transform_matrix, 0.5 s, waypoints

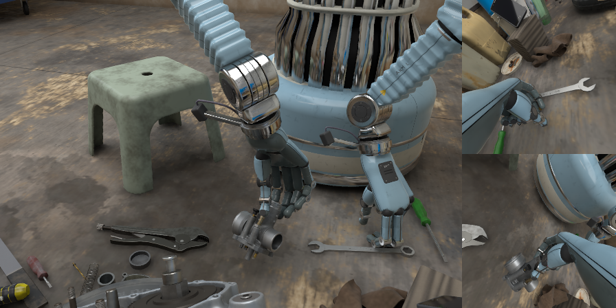R 496 -73 131, 61 4 -79, -77 30 -57, 27, tips 17 71 126, 25 115 127, 7 114 127, -11 107 122, -28 110 106. L 356 113 21, -28 -23 -93, -71 -60 37, 22, tips 16 -71 128, 25 -110 127, 7 -109 127, -10 -63 68, -21 -61 59. Camera 1048 31 581, -82 -26 -52, -30 95 0
right matrix: -0.215 -0.765 0.607 0.496 -0.953 0.299 0.040 -0.073 -0.212 -0.570 -0.794 0.131; gripper: 0.027; thumb: 0.017 0.071 0.126; index: 0.025 0.115 0.127; middle: 0.007 0.114 0.127; ring: -0.011 0.107 0.122; little: -0.028 0.110 0.106
left matrix: 0.642 -0.713 -0.282 0.356 -0.766 -0.599 -0.233 0.113 -0.003 0.366 -0.931 0.021; gripper: 0.022; thumb: 0.016 -0.071 0.128; index: 0.025 -0.110 0.127; middle: 0.007 -0.109 0.127; ring: -0.010 -0.063 0.068; little: -0.021 -0.061 0.059

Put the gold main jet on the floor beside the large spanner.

right matrix: -0.214 -0.768 0.604 0.496 -0.953 0.299 0.043 -0.072 -0.214 -0.567 -0.796 0.111; gripper: 0.012; thumb: 0.017 0.084 0.123; index: 0.024 0.098 0.123; middle: 0.007 0.103 0.123; ring: -0.011 0.108 0.122
left matrix: 0.642 -0.712 -0.285 0.359 -0.766 -0.597 -0.236 0.136 -0.002 0.370 -0.929 0.081; gripper: 0.027; thumb: 0.016 -0.068 0.127; index: 0.026 -0.111 0.127; middle: 0.007 -0.112 0.127; ring: -0.010 -0.063 0.071; little: -0.020 -0.061 0.063
